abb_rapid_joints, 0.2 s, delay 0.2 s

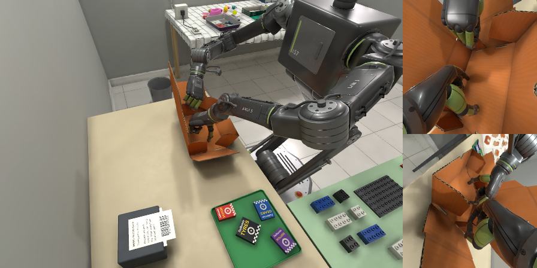R joints 37 44 -46 107 64 -55 -51, 497 -133 826, 48 -2 -88, 8 100 2, 0, tips 18 37 106, 19 51 108, 7 45 63, -10 43 56, -22 42 51. L joints 85 25 -112 98 49 -39 44, 494 6 796, 8 6 -99, -65 76 -1, 47, tips 11 -5 123, 15 -89 124, 6 -44 75, -10 -40 66, -21 -39 60. Torso joints 381. Base. Camera 683 554 1415, -23 -65 -73, -94 33 1
T_ROB_R: MoveAbsJ [37.3,44.0,-46.3,107.2,63.7,-55.0,-50.6], vmax, fine, tool0;
T_ROB_R: g_MoveTo 0.0;
T_ROB_R: Set_thumb [17.5,37.2,106.0];
T_ROB_R: Set_index [19.4,50.8,108.4];
T_ROB_R: Set_middle [6.5,45.3,62.9];
T_ROB_R: Set_ring [-10.0,43.4,55.6];
T_ROB_R: Set_little [-22.0,42.1,50.7];
T_ROB_L: MoveAbsJ [85.2,25.2,-111.8,97.6,49.2,-38.8,44.5], vmax, fine, tool0;
T_ROB_L: g_MoveTo 46.6;
T_ROB_L: Set_thumb [11.2,-4.9,123.2];
T_ROB_L: Set_index [15.0,-89.3,124.5];
T_ROB_L: Set_middle [6.1,-43.7,74.6];
T_ROB_L: Set_ring [-9.8,-40.1,66.0];
T_ROB_L: Set_little [-20.9,-39.3,59.8];
Set_torso [381.1];
Set_base [0.0,0.0,0.0];

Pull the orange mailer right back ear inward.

T_ROB_R: MoveAbsJ [36.8,43.5,-46.8,105.9,63.6,-54.4,-51.5], vmax, fine, tool0;
T_ROB_R: Set_thumb [19.7,53.7,95.0];
T_ROB_R: Set_index [23.1,32.9,93.5];
T_ROB_R: Set_middle [6.5,45.5,63.0];
T_ROB_R: Set_ring [-10.1,43.7,55.5];
T_ROB_R: Set_little [-21.7,42.1,50.7];
T_ROB_L: MoveAbsJ [83.6,25.1,-112.4,96.3,48.0,-38.3,44.8], vmax, fine, tool0;
T_ROB_L: g_MoveTo 31.3;
T_ROB_L: Set_thumb [13.6,-16.1,123.5];
T_ROB_L: Set_index [14.5,-86.2,124.9];
T_ROB_L: Set_middle [6.1,-43.7,74.7];
T_ROB_L: Set_ring [-9.8,-40.2,65.7];
T_ROB_L: Set_little [-20.7,-39.4,59.9];
Set_base [0.0,0.1,0.0];
